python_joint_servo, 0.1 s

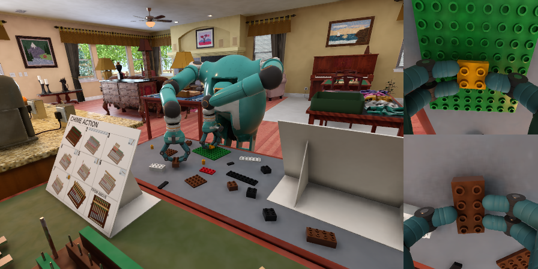R joints 85 16 -72 44 79 -81 -79, 572 -23 27, 0 0 -100, -56 83 0, 25, tips 0 -23 130, 12 20 131, -12 19 131. L joints 91 36 -95 108 -98 69 76, 358 37 22, -2 1 -100, 96 -27 -2, 25, tips 0 23 129, 12 -19 131, -12 -19 130. Torso joints 481. Base. Camera 1206 507 436, -80 -49 -33, -51 86 -4
right.servo_j([1.482, 0.275, -1.253, 0.775, 1.382, -1.410, -1.374])
right.gripper.move(0.025)
right.move_thumb(0.000, -0.023, 0.130)
right.move_index(0.012, 0.020, 0.131)
right.move_middle(-0.012, 0.019, 0.131)
left.servo_j([1.589, 0.630, -1.658, 1.888, -1.717, 1.204, 1.330])
left.gripper.move(0.025)
left.move_thumb(0.000, 0.023, 0.129)
left.move_index(0.012, -0.019, 0.131)
left.move_middle(-0.012, -0.019, 0.130)
torso.move(0.481)
base.move(0.000, 0.000, 0.000)

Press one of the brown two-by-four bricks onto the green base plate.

right.servo_j([1.482, 0.274, -1.253, 0.774, 1.382, -1.410, -1.375])
right.gripper.move(0.010)
right.move_thumb(0.000, -0.013, 0.125)
right.move_index(0.012, 0.012, 0.128)
right.move_middle(-0.012, 0.011, 0.127)
left.servo_j([1.588, 0.634, -1.658, 1.886, -1.716, 1.203, 1.324])
left.gripper.move(0.010)
left.move_thumb(0.000, 0.013, 0.124)
left.move_index(0.012, -0.011, 0.127)
left.move_middle(-0.012, -0.012, 0.128)
